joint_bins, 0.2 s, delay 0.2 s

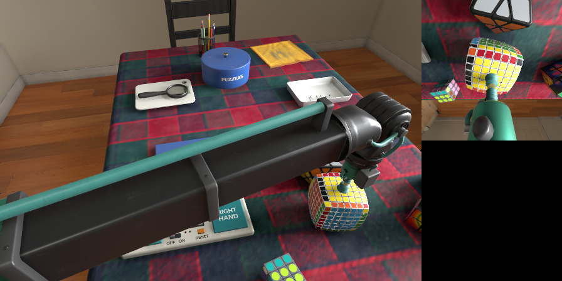R joints 78 92 194 186 0 -92 90, 231 -840 860, 0 1 -100, 22 -98 -1, 0. Torso joints 526. Camera -63 -513 1336, 72 -11 -68, -18 -98 -3

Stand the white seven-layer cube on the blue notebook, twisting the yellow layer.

125 138 126 126 128 118 131 0 128
